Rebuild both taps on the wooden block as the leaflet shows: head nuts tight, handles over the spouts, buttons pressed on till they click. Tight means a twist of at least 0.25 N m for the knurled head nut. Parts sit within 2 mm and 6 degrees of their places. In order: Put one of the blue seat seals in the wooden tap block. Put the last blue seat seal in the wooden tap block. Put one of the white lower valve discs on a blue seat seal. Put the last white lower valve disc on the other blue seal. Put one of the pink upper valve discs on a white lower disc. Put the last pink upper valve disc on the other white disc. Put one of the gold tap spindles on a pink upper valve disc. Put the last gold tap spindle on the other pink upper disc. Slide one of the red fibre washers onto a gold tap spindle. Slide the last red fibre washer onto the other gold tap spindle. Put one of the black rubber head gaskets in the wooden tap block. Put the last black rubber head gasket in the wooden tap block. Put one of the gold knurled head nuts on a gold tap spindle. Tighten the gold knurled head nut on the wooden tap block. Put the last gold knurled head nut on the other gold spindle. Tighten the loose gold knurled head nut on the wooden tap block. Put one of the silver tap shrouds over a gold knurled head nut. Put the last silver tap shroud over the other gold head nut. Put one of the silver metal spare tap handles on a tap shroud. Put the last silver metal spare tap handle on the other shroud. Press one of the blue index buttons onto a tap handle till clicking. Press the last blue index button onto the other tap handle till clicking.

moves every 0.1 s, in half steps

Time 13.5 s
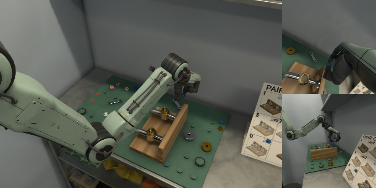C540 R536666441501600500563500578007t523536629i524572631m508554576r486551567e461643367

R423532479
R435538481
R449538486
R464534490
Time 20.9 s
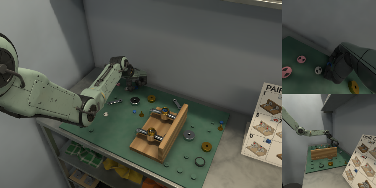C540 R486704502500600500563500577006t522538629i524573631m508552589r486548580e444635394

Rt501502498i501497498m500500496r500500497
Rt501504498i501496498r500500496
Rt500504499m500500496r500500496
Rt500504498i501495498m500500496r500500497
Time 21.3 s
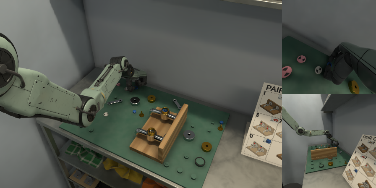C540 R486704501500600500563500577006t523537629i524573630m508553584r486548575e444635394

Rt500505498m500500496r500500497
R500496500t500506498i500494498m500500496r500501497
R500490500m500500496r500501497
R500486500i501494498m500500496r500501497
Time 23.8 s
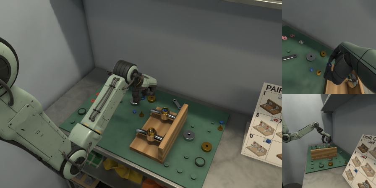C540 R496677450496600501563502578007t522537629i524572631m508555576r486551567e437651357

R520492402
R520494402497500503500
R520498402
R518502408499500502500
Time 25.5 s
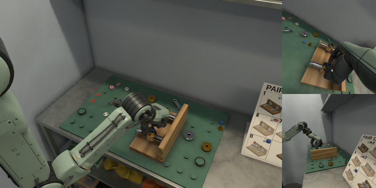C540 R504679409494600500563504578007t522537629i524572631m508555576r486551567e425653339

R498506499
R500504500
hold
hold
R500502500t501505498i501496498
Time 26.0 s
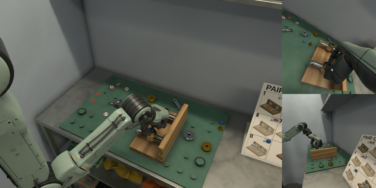C540 R504680409494600500563504578007t522537629i524572631m508555576r486551567e425653339

Rt500502499i500499499
Rt500499500i500501500
hold
Rt500498500i500501500
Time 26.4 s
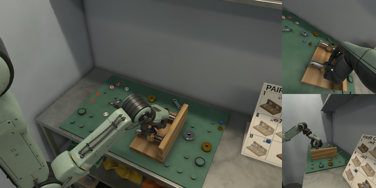C540 R504681409494600500563504578008t522537629i524573631m508555576r486551567e425653339

Rt500497500i499505500m500499505r500499504
R499494502t500498500m500499507r500499506
R499490502t500499500m500500507r500499506
R500484500t500501500m500500507r500499507
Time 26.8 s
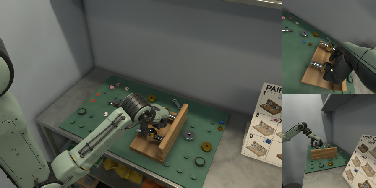C540 R504680409494600500563504578012t522534629i523577631m508553581r486550572e425653339

R501484498m500499506r500499506
R500490500m500499505r500499505
hold
hold
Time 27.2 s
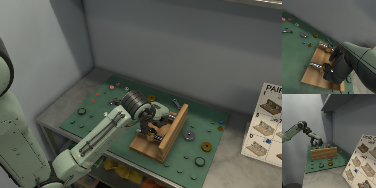C540 R504677409494600500563504578011t522535629i523578631m508552589r486549580e426653340

hold
R493494505
R485488511
R473492522
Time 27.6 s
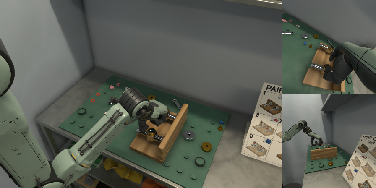C540 R502676411494600500563504578011t522535629i523578631m508553589r486549580e426653340

R459502533t500499500
R444510547500500497500
R435514555
R427518559500500497500
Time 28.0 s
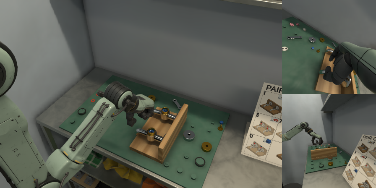C540 R489678422496600499563503578011t522535629i523578631m508553589r486549580e423653337

R424524562
R426528563501500498500
R427528561503498497500
R427530561503498497500
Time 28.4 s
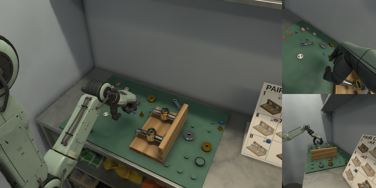C540 R474683434498600499563502578012t522534629i523578631m508553589r486549580e423653335

R428532560501500498500
R432532555501500498500
R440532549
R452530541
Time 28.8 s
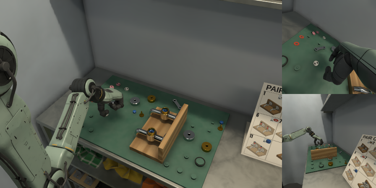C540 R458691448500600499563501578012t522534629i523578631m508553589r486549580e425653339

R463524531
R473518522
R483512514
R492506506
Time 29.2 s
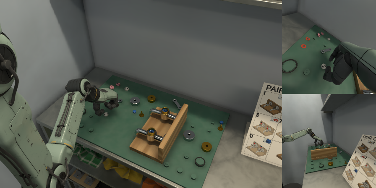C540 R453695452500600499563501578012t522534629i523578631m508553589r486549580e426653342

hold
hold
hold
R497508503501500498500
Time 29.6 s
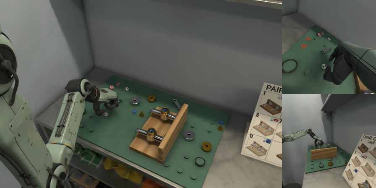C540 R452695452500600500563500578012t522534629i523578631m508553589r486549580e426653342

R495518503
R495526503
R495528503
R496522502
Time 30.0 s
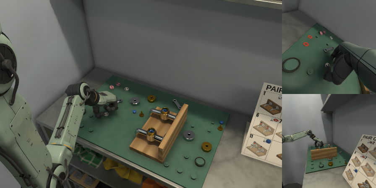C540 R451701453500600500563500578012t522534629i523578631m508553589r486549580e426653341

R499516502
R500512500
R500508500
hold
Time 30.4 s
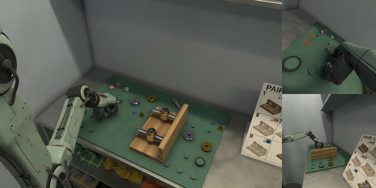C540 R451703453500600500563500578012t522534629i523578631m508553589r486549580e426653341

hold
Rt500502500i500498500
Rt500505500i500495500
hold
Ri500495500
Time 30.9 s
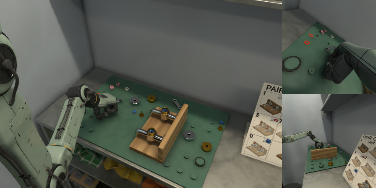C540 R451703453500600500563500578006t522538629i524574631m508553589r486549580e426653341

Rt500498499i500499499
Rt501500498i501497498m500500499r500500499
Rt501503497i501495497m500500496r500500496
Rt501505498
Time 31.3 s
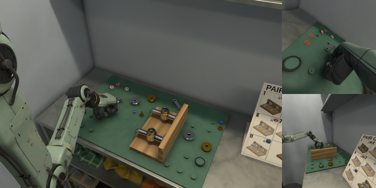C540 R451703453500600500563500578007t523537628i524573630m508553587r486549577e426653341

Rt500506498i501495498m500500496r500500496
Rm500500496r500500497
Ri501494498m500500496r500500497
R500494500m500500496r500501497
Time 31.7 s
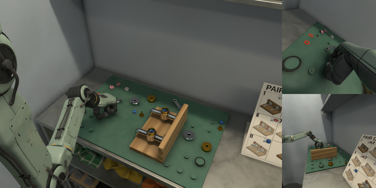C540 R451703453500600500563500578007t522537629i524573631m508553581r486549573e426653341

R500490500
R500486500m500500496r500501497
R500484500
R502488501m500501497r500501497
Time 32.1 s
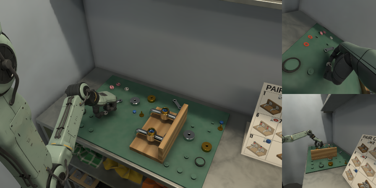C540 R451700453500600500563500578007t522537629i524573631m508553577r486550570e426653341

hold
R500500500
hold
hold
R500492500
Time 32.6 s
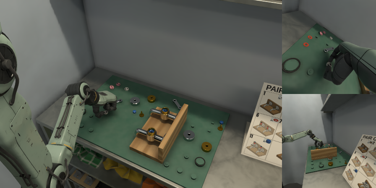C540 R451700453500600500563500578007t522537629i524573631m508554576r486551568e426653341

R501482498
R508468494
R516456487498498499500
R530450473498496499500
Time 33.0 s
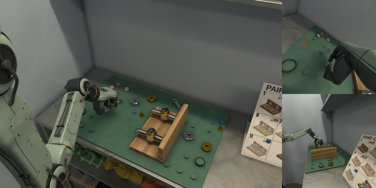C540 R453693452501600500562500578007t522537629i524573631m508554576r486551568e426653341

R545448462500496500500
R557454451500494500500
R566460443500492500500
R570466442500492500500
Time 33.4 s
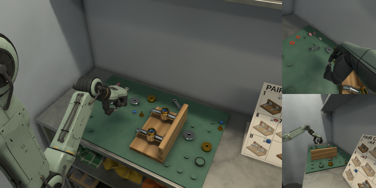C540 R467682440500600501558499582007t522537629i524573631m508554576r486551568e424653336

R572472440497492500500
R574478440497492500500
R574482440498492499500
R574486440498494499500
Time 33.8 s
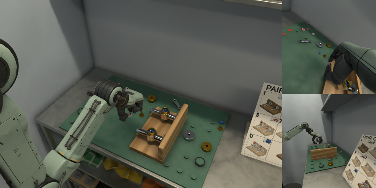C540 R484677426500600500552500585007t522537629i524573631m508554576r486551568e422653335

R574490437498494499500
R570496442498494499500
R562502448498496499500
R552506457498498499500
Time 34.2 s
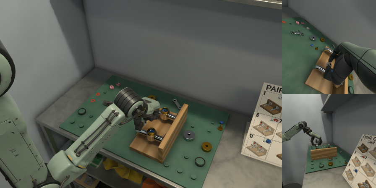C540 R499677413500600500549500587007t522537629i524573631m508554576r486551568e423653338

R540508468498498499500
R528508476
R519510484
R508508494
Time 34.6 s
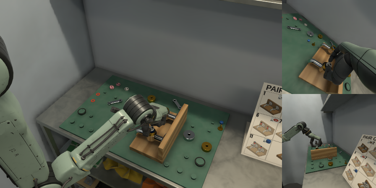C540 R504679409500600500548500588007t522537629i524573631m508554576r486551568e425653339

R503506500
R500504500
hold
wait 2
R499502502500502500500
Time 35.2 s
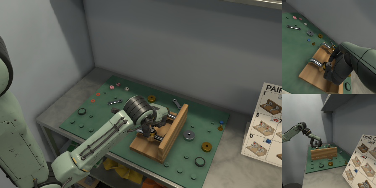C540 R504679409501600500548500588007t522537629i524573631m508554576r486551568e425653339

R499504502500504503500
R500504500
R502504501500502500500
hold
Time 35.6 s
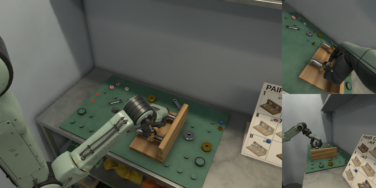C540 R504680409500600500550500587007t522537629i524573631m508554576r486551568e425653339

hold
hold
R500500497t500503499i500497499
R500502497t500501500i500499500
Rt500499500i500501500
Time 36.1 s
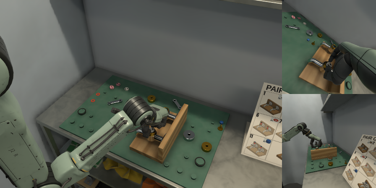C540 R504680409500600500550500587008t522537629i524573631m508554576r486551568e424653339

hold
Rt500498500i500502500
Rt500498500i499504500m500499506r500498505
R500494500t500499500m500498509r500497507
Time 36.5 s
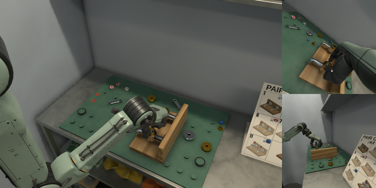C540 R504681409500600500550500587010t522535629i524575631m508553578r486550569e424653339

R500488500m500498509r500498508
R500484500t500501500m500500507r500500506
R500484500r500501504
R500490500m500501503
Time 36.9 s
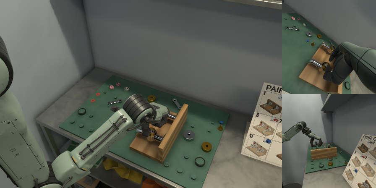C540 R504677409500600500550500587010t522535629i523578631m508552588r486548578e425653339

Rr500500501
Rr500500501
hold
R500498503
R498494509
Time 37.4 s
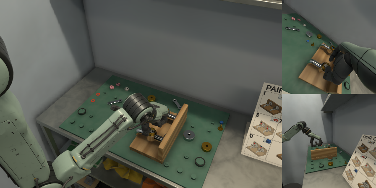C540 R504677409500600500550500587010t522535629i523578631m508552589r486549580e426653340

R494490519t500499500
R489492535
R483498554
R476504572
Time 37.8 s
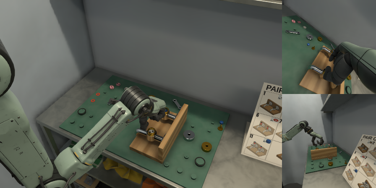C540 R502676417500600500550501587011t522535629i523578631m508552589r486549580e428653341

R472508586
R468512593
R468514596503498500500
R470518598
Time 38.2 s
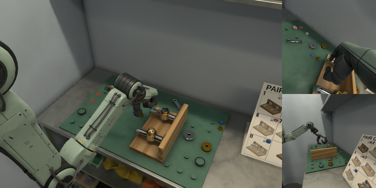C540 R495678437500600499550501587011t522535629i523578631m508552589r486549580e433652348

R470520598
R467520598
R467520598
R468522596
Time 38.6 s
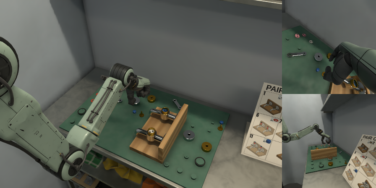C540 R488683459500600499549501587011t522535629i523578631m508552589r486549580e437650359

R470524598503498500500
R470526598
R470526595
R473526587
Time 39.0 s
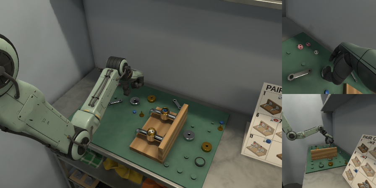C540 R481689480500600499548501587011t522535629i523578631m508552589r486549580e439646373

R475526579
R480522564
R484518550
R489516535
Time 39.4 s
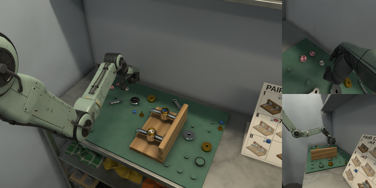C540 R476694495500600500548500587011t522535629i523578631m508552589r486549580e440641385

R493512523
hold
R500502500500500500500
R501500498
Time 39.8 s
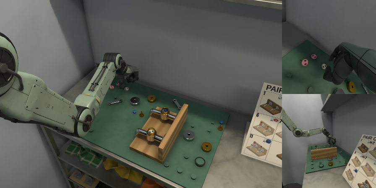C540 R475695498500600500548500587011t522535629i523578631m508552589r486549580e440640387

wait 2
R500500500
R497504500
R495514503
R493522505
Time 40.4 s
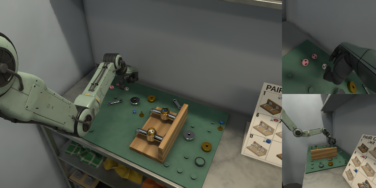C540 R475697499500600500548500587011t522535629i523578631m508552589r486549580e440640387

R495528503
R496526502
R497520500
R497512500
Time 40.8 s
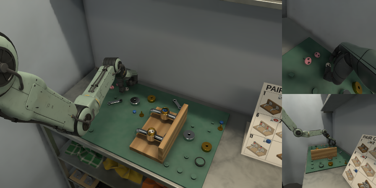C540 R474702499500600500548500587011t522535629i523578631m508552589r486549580e440640388

R500510500
R500506500
hold
hold
Rt500503500i500496500
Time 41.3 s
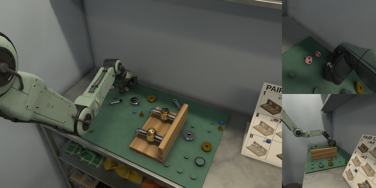C540 R474703499500600500548500587011t522535629i523578631m508552589r486549580e439640388

Rt500505500i501495500
Ri501494500
Ri501494500
Rt500500499i500498498
